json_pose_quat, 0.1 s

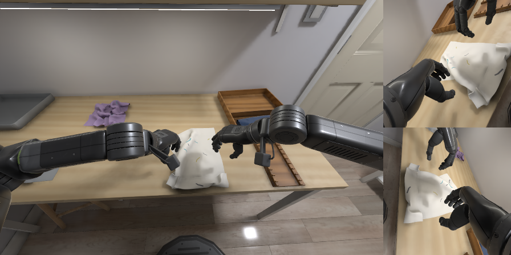R 430 -141 91, 5 0 -100, 59 81 3, 40, tips 15 19 124, 21 75 125, 4 75 125, -12 75 122, -28 77 109. L 433 52 84, 4 0 -100, -85 52 -3, 41, tips 15 -19 124, 21 -75 126, 4 -75 125, -13 -74 122, -27 -77 110. Base. Head -3 36. Camera 167 -5 497, 69 -4 -72, -5 -100 1
{"right": {"position": [0.430, -0.141, 0.091], "rotation": [0.022, 0.308, 0.951, 0.007], "gripper": 0.040, "thumb": [0.015, 0.019, 0.124], "index": [0.021, 0.075, 0.125], "middle": [0.004, 0.075, 0.125], "ring": [-0.012, 0.075, 0.122], "little": [-0.028, 0.077, 0.109]}, "left": {"position": [0.433, 0.052, 0.084], "rotation": [0.018, -0.488, 0.873, -0.008], "gripper": 0.041, "thumb": [0.015, -0.019, 0.124], "index": [0.021, -0.075, 0.126], "middle": [0.004, -0.075, 0.125], "ring": [-0.013, -0.074, 0.122], "little": [-0.027, -0.077, 0.110]}, "base": [0.000, 0.000, 0.000], "head": [-0.053, 0.629]}

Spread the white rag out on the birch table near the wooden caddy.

{"right": {"position": [0.453, -0.145, 0.090], "rotation": [0.021, 0.324, 0.946, 0.007], "thumb": [0.015, 0.020, 0.124], "index": [0.021, 0.076, 0.125], "middle": [0.004, 0.074, 0.125]}, "left": {"position": [0.450, 0.054, 0.082], "rotation": [0.020, -0.540, 0.841, -0.013], "middle": [0.004, -0.074, 0.125], "ring": [-0.014, -0.075, 0.122]}, "head": [-0.053, 0.631]}
